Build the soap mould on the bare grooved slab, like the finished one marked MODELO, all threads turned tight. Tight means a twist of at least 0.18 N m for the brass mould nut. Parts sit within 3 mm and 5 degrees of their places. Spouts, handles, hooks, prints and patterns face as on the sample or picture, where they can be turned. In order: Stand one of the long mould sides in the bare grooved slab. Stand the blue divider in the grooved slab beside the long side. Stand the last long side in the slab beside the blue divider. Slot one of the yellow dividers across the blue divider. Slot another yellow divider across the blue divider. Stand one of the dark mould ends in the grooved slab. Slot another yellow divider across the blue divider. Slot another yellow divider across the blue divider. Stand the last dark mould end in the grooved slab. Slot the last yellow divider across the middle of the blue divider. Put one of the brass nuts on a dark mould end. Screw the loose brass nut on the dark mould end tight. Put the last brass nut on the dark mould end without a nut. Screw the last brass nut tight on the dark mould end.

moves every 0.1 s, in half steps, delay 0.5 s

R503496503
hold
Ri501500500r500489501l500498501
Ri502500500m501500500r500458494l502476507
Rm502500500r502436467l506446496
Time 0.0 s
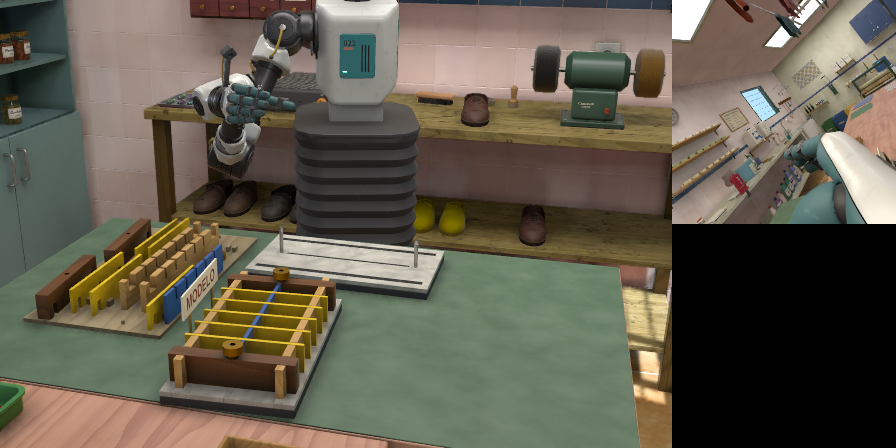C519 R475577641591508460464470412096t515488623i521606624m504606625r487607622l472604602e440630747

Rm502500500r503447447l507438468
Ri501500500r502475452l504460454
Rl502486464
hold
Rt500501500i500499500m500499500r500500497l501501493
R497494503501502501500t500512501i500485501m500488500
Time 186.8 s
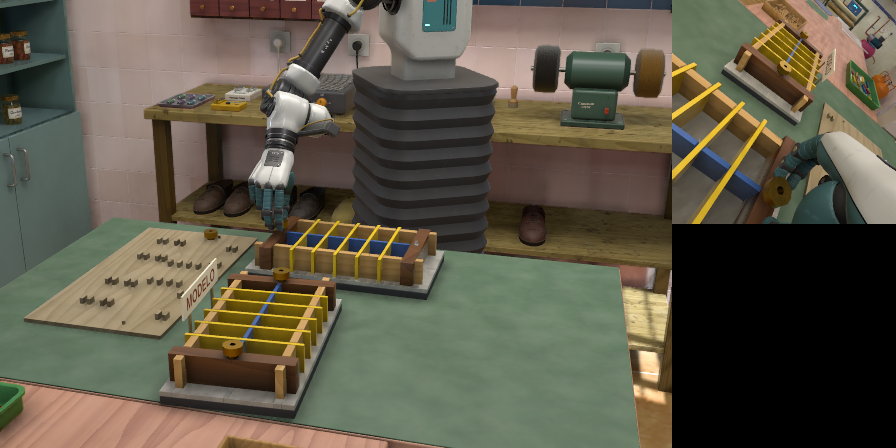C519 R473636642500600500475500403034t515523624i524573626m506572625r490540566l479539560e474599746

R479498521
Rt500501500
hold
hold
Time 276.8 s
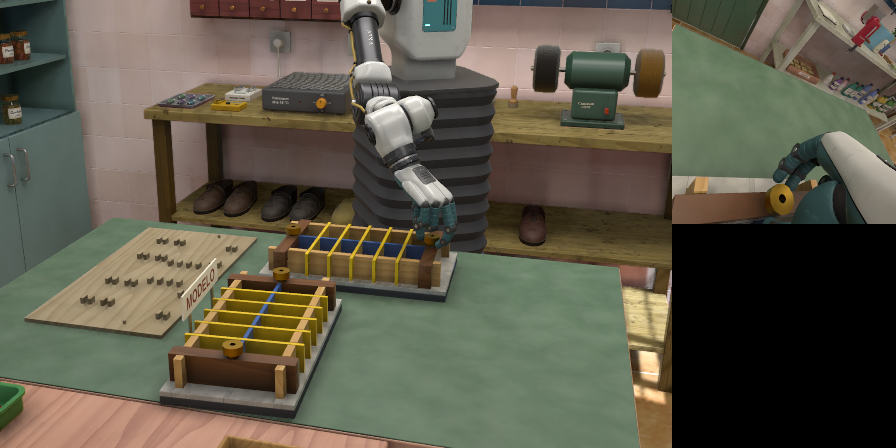C519 R548636618500600500571500430033t515523625i524571626m506571625r490541566l479539559e526592712

R463496469
R479496450
R513498462
R545496503500498500500
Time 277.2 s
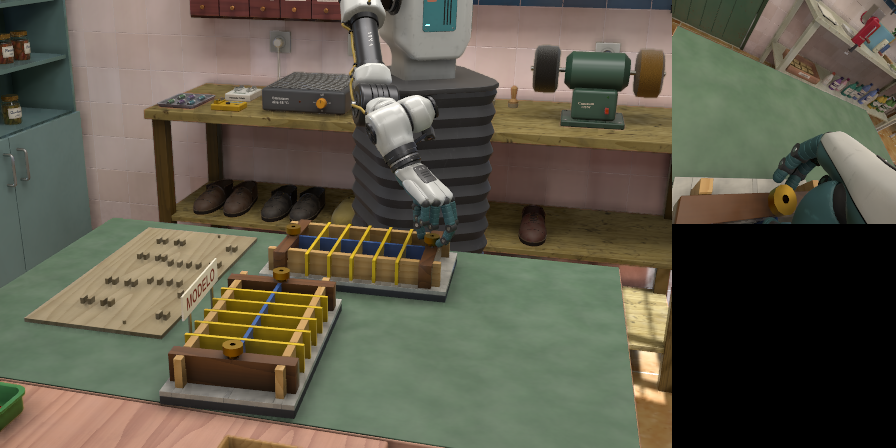C519 R549636620500600500571500429034t515523625i524571626m506572626r490541566l479539559e526593714

R552494541
R524496558
R490496544t505505500
R456498501
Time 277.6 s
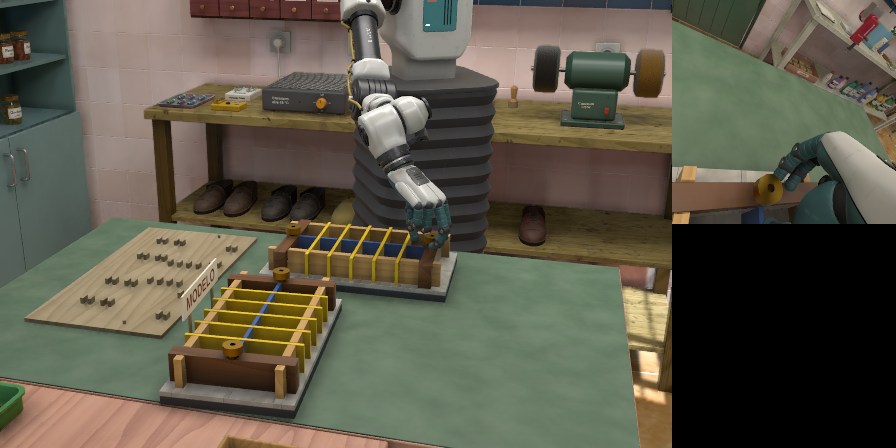C519 R545636615500600500571500430034t515523625i524572626m506571626r490541566l479539559e524589710

R448498461t501501500
R475498449m500496499
R513498462
R547496505t499500500
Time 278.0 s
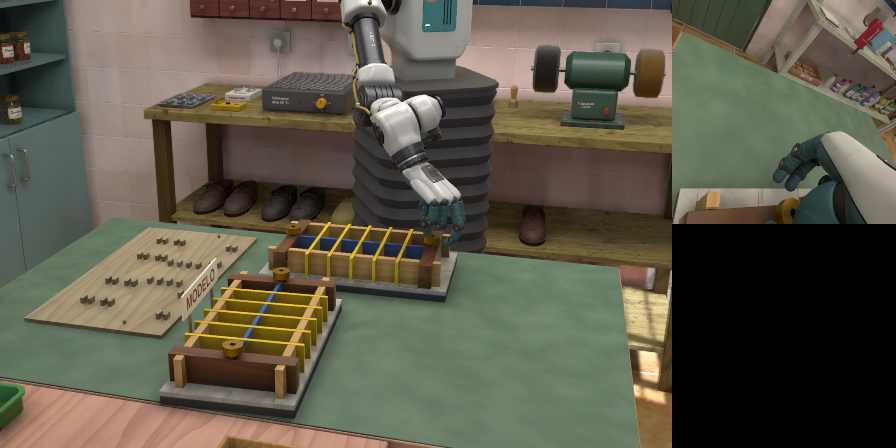C519 R551636621500600500572500430035t514521625i524571626m506571626r490541566l479539559e528593714

R553492543
R525496557
R490494544t505505499
R455498500
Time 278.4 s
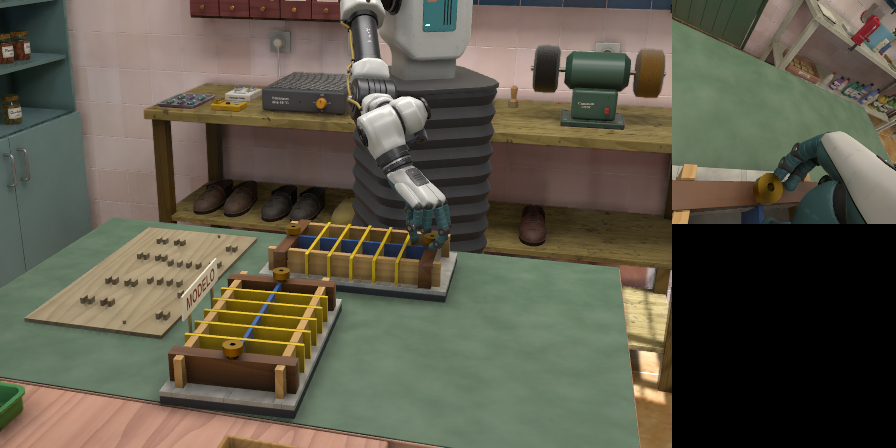C519 R545636614501600501572500430034t516523625i524572626m506571625r490541566l479539559e524589710

R448498461t501500500
R475498449
R514498463
R548496506
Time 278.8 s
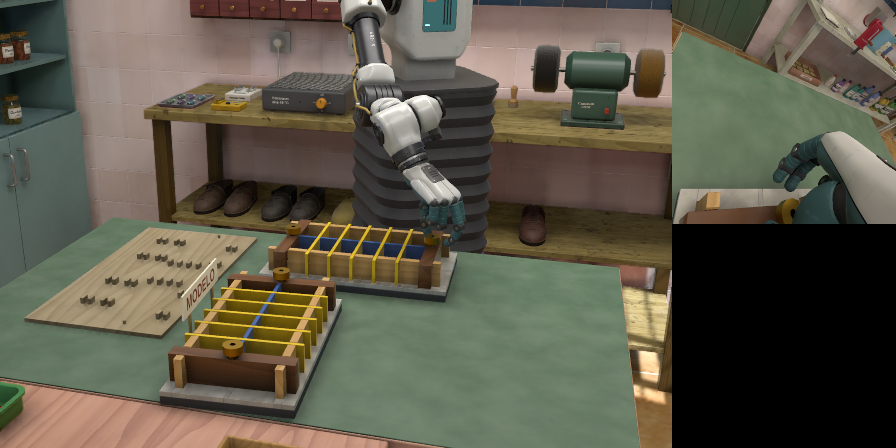C519 R551636621500600500572500430034t514522625i524571626m506571625r490541566l479539559e528593714

R553494543
R525496557
R488494542t504506500
R455496500t501502500
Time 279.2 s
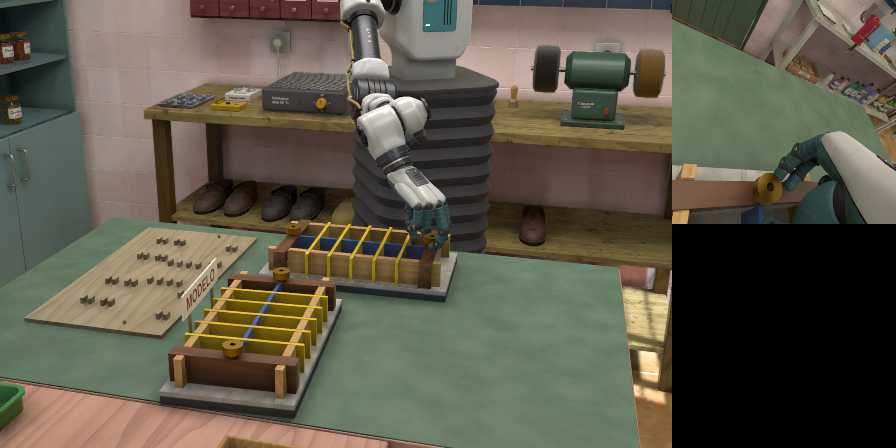C519 R545636614501600501572500430034t516522624i524572626m506571625r490541566l479539559e524589710

R448498461
R475500449
R514498463
R548496506
